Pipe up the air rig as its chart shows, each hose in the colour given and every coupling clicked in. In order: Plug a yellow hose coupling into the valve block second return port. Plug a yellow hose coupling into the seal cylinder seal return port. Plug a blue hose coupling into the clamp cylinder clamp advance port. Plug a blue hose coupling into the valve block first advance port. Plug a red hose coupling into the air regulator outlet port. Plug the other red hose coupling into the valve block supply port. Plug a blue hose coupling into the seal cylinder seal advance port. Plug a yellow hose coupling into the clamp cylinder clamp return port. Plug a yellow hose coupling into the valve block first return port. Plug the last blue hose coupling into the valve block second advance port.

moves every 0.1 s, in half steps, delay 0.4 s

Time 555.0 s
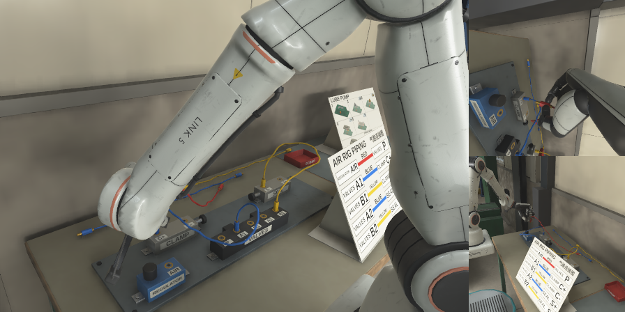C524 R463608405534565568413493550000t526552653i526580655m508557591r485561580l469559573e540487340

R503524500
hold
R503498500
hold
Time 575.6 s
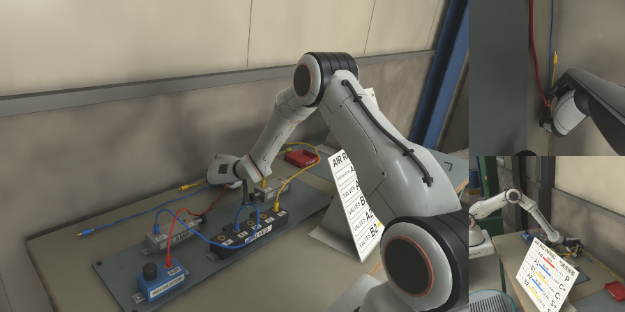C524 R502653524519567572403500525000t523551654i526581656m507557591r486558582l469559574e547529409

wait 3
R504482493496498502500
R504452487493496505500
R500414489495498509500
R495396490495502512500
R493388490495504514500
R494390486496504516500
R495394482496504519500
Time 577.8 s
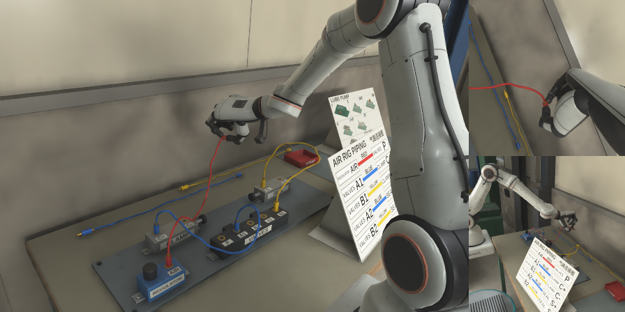C524 R498597502485583554410466528000t524551655i526581656m507557591r486558582l469559573e562494381

R508500439462488506500
R509502440462488503500
R509504443462490503500
R509508443462490500500
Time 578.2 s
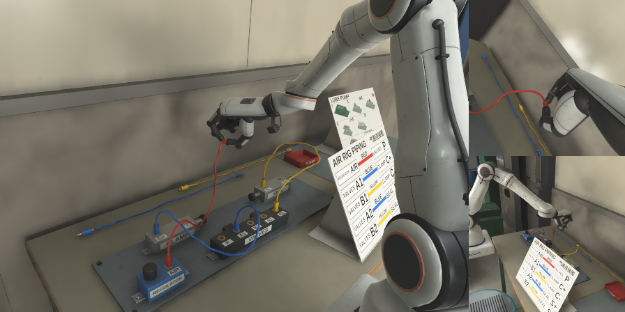C524 R498596488472591532412463529000t524551655i526581656m507557591r486558582l469559573e565492378

R509512443462490497500
R508518447462490497500
R508522447462490497500
R509528449463492496500
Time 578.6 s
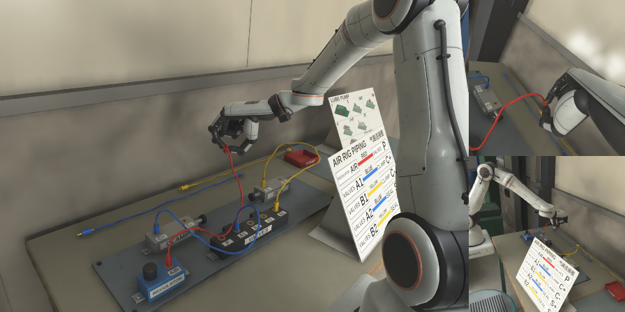C524 R499597474467594505411468531000t524551655i526581656m507557591r486558582l469559573e567493379

R511536450463492493500
R510544454464494491500
R510556454463494493500
R508568459464494494500
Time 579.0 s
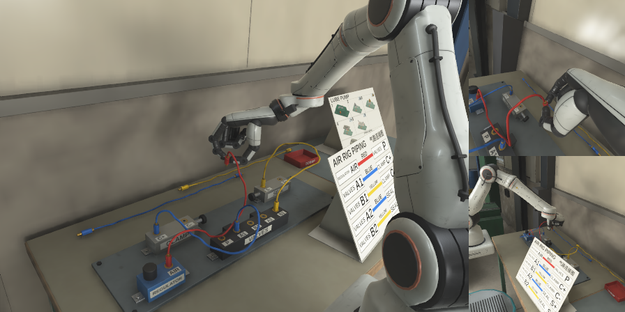C524 R501600461470592477408478532000t524551655i526581656m507557591r486558582l469559573e566495384

R509578464466496493500
R505570480477496495500
R503550494490498499500
R500526500497500500500
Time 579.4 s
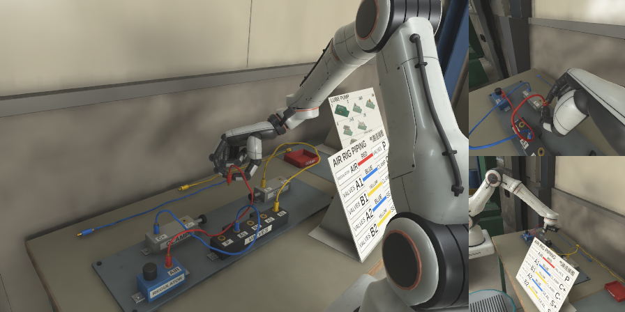C524 R503610450476584452406492532000t524551655i526581656m507557591r486558582l469559573e565501392

R500506500500500500500
hold
hold
R493500475500500500500
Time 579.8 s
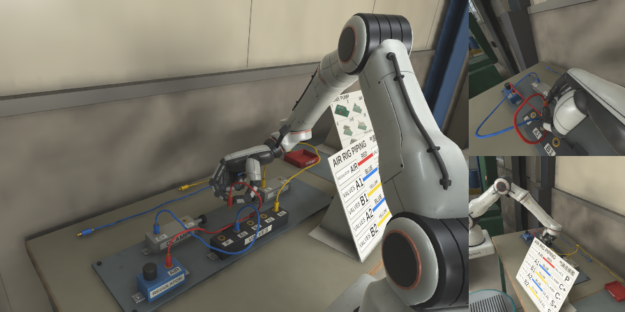C524 R505624445481575436405500530000t524551655i526581656m507557591r486558582l469559573e563512402

R487500452497500500500
R482502440496500499500
R482506443496500499500
R488524457
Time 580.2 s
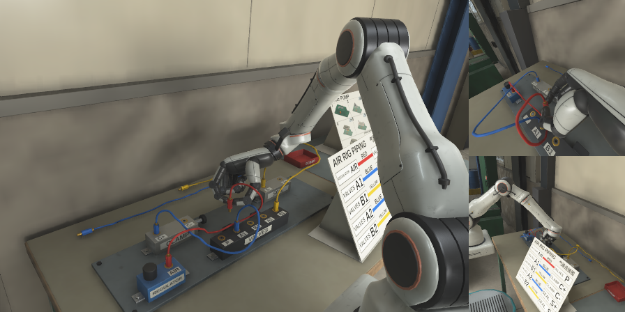C524 R504625445481575436404501530000t524551655i526581656m507557591r486558582l469559573e563513403

R493538472499500499500
R498542485
R500534494
R500526497
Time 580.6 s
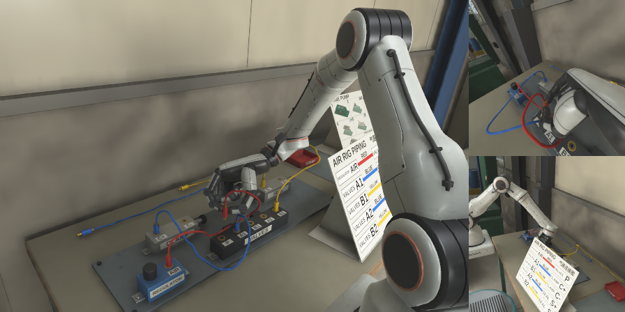C524 R501626434481573434405502530000t524551655i526581656m507557591r486558582l469559573e561509399

R501520499
R501518496
R500516497
R500512497
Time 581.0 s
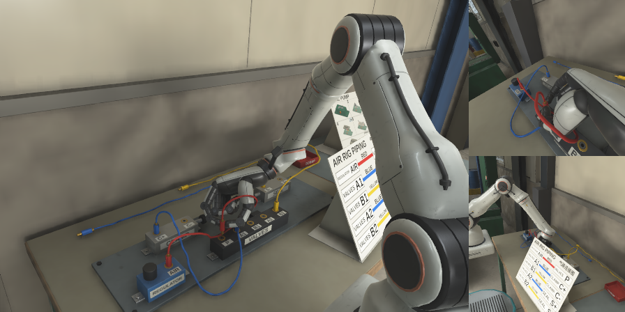C524 R500635431482572433404503529000t524551655i526581656m507557591r486558582l469559573e559513402

hold
hold
hold
R501494496499500501500
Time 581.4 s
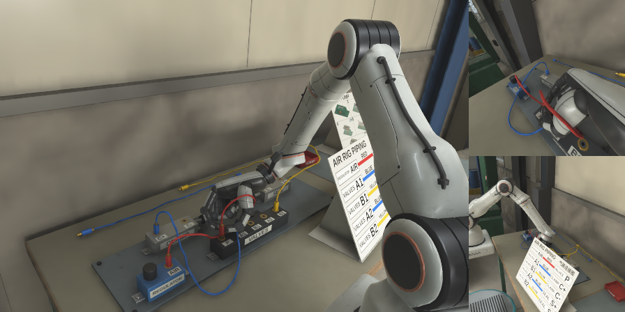C524 R500638431482573434405503530000t525551655i526580656m507557591r486558582l469559573e559514403

R503486497
R504486498
R506492500
hold
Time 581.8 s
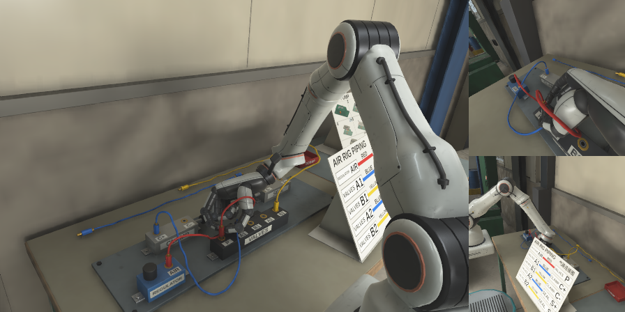C524 R500638431482573434405503530000t526551655i526580656m507557591r486558582l469559573e559514403

R503502500
R500506500
R501510499
R500510497
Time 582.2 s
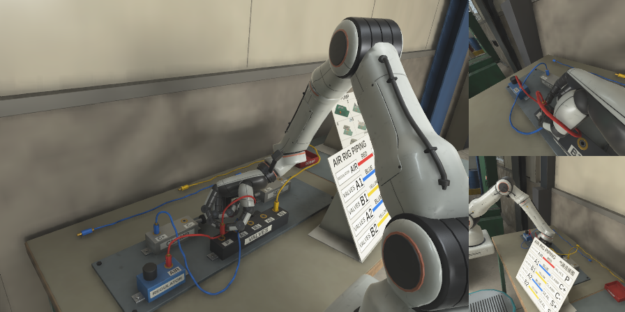C524 R501636431481572434405503530000t525551655i526580656m507557591r486558582l469559573e560513402

R500512497
hold
R501510496
hold
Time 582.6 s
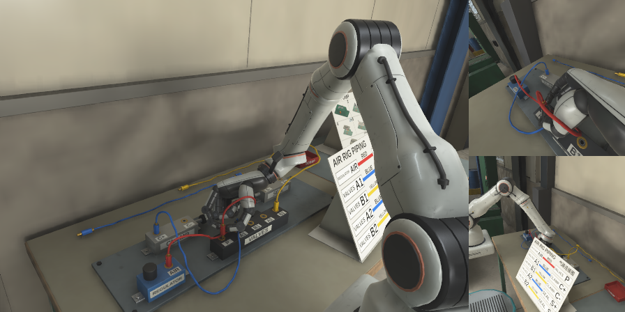C524 R501637431481572433405503530000t525551655i526580656m507557591r486558582l469559573e560514403

hold
R500498494
R500490494
R495488493
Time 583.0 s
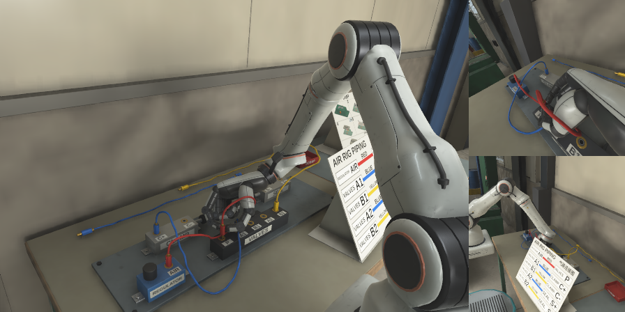C524 R501637431481572434405503530000t527551654i526580656m507557591r486558582l469559573e560514404

R493492493
R494498495
hold
R500506497
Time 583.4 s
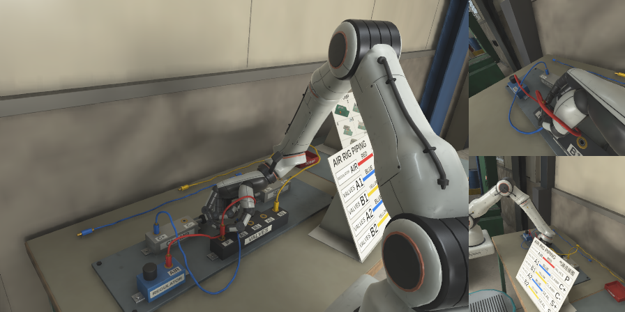C524 R501637431482572434405503530000t526552655i526580656m507557591r486558582l469559573e560514403

R500510497
R500512497
R501508499
R501508499
